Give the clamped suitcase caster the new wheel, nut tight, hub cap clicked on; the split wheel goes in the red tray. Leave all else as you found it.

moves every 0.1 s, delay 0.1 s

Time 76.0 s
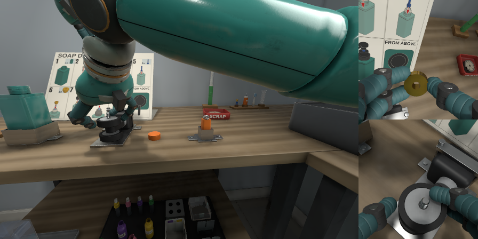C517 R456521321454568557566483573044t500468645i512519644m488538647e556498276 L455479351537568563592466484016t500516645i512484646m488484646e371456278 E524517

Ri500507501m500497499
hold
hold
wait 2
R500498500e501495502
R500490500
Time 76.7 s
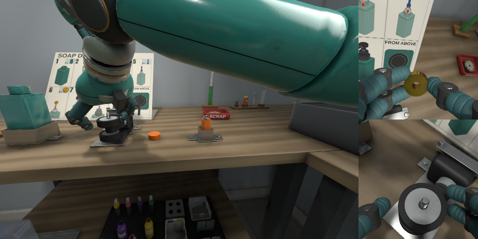C517 R456521321454568557566483573060t500461645i512538646m488539646e556498276 L455479351537568563592466484016t500516645i512484646m488484646e371456278 E524517

R500480500 L500500499
R503475499500501500500 L500503496497500502500
R508472497499502501500 L501507492493500505500
R517468495499506502500e509486504 L503511487489501507500
R525465493499509502500e512484504 L503515483486501509500
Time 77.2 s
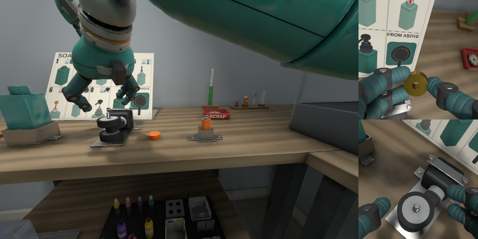C517 R458510321455568558567484572060t500461645i512538646m488539646e556493278 L455481349534572560594468485016t500516645i512484646m488484646e372455279 E524517

R530463492499510502500e515485503 L503517479485501510500
R533464491498510503500e517487502 L503519477485501510500
R536464490499510503500 L503520476484501510500
R538465489499510503500 L503522476484501510500
R538466489499510503500 L504522476484501510500
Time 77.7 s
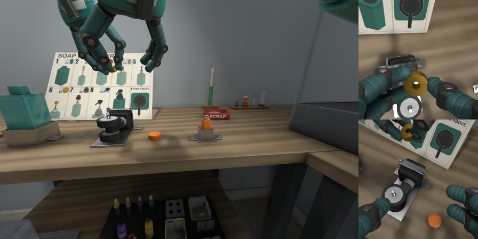C517 R477489316463567564581490558060t500461645i512538646m488539646e565485280 L456492336519592533598483490016t500516645i512484646m488484646e378448285 E524517

R538467490499510503500 L504523477484502510500
R538467490499510503500e520480499 L503523479485502509500
R538468489500510503500e528467497 L502522482485501508500
R537469489500511503500e533459494 L502520487488501507500
R534471491500511504500e530460491 L502519491492501505500
